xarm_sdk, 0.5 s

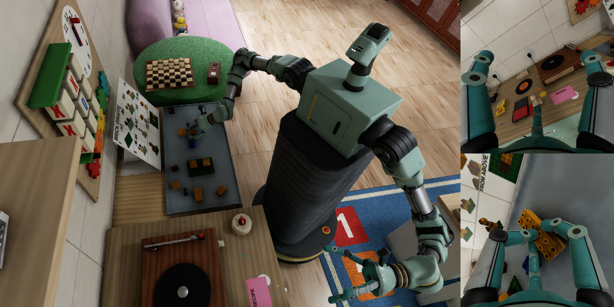R 401 -558 37, 65 -45 -61, -50 35 -79, 16, tips 0 -7 138, 20 3 144, -20 3 144. L 449 379 348, 84 -53 -7, -53 -85 3, 142, tips 0 82 147, 71 -41 147, -71 -41 147. Base. Camera 802 335 1138, -36 -47 -80, -82 57 3
right.set_servo_cartesian([401.2, -558.1, 37.0, -127.7, 0.0, -125.0])
right.set_gripper_position(97)
right.move_thumb(0.0, -7.1, 138.1)
right.move_index(20.5, 2.6, 143.7)
right.move_middle(-20.4, 2.6, 143.8)
left.set_servo_cartesian([449.1, 378.9, 347.7, 158.1, -85.6, -10.2])
left.set_gripper_position(850)
left.move_thumb(0.0, 82.0, 146.6)
left.move_index(71.1, -41.0, 146.5)
left.move_middle(-71.1, -41.0, 146.5)
base.move(0.0, 0.0, 0.0)

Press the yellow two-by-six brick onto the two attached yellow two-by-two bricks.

right.set_servo_cartesian([401.8, -557.2, 52.0, -127.7, 0.0, -125.0])
right.set_gripper_position(6)
right.move_thumb(0.0, -1.0, 134.7)
right.move_index(-14.5, -5.4, 121.7)
right.move_middle(14.6, -5.3, 120.8)
left.set_servo_cartesian([448.9, 378.7, 347.8, 159.3, -85.5, -11.4])
base.move(0.1, -0.1, 0.0)
